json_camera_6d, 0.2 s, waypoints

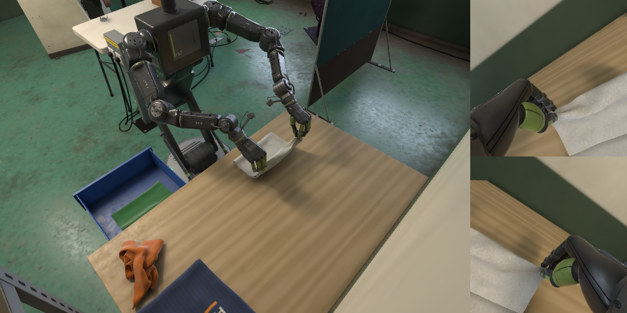R 109 37 1182, 29 69 67, 65 37 -66, 0, tips 15 37 125, 22 51 126, 3 49 124, -13 47 122, -27 49 109. L 284 -94 1285, 12 82 56, -65 -36 67, 0, tips 17 -35 124, 22 -51 126, 2 -49 125, -12 -47 122, -28 -49 110. Base. Camera 1849, -5 -65 -76
{"right": {"position": [0.109, 0.037, 1.182], "rotation": [0.699, -0.628, 0.342, 0.653, 0.365, -0.664], "gripper": 0.000, "thumb": [0.015, 0.037, 0.125], "index": [0.022, 0.051, 0.126], "middle": [0.003, 0.049, 0.124], "ring": [-0.013, 0.047, 0.122], "little": [-0.027, 0.049, 0.109]}, "left": {"position": [0.284, -0.094, 1.285], "rotation": [-0.750, 0.446, -0.489, -0.650, -0.360, 0.669], "gripper": 0.000, "thumb": [0.017, -0.035, 0.124], "index": [0.022, -0.051, 0.126], "middle": [0.002, -0.049, 0.125], "ring": [-0.012, -0.047, 0.122], "little": [-0.028, -0.049, 0.110]}, "base": [0.000, 0.000, 0.000]}

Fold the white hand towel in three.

{"right": {"position": [0.118, 0.042, 1.174], "rotation": [0.699, -0.628, 0.342, 0.652, 0.364, -0.665], "gripper": 0.000, "thumb": [0.019, 0.073, 0.106], "index": [0.019, 0.030, 0.116], "middle": [0.005, 0.042, 0.120], "ring": [-0.013, 0.047, 0.121], "little": [-0.027, 0.049, 0.109]}, "left": {"position": [0.294, -0.088, 1.276], "rotation": [-0.749, 0.447, -0.489, -0.651, -0.357, 0.671], "gripper": 0.000, "thumb": [0.019, -0.068, 0.108], "index": [0.018, -0.029, 0.115], "middle": [0.005, -0.040, 0.120], "ring": [-0.012, -0.047, 0.122], "little": [-0.028, -0.049, 0.110]}, "base": [0.000, 0.000, 0.000]}
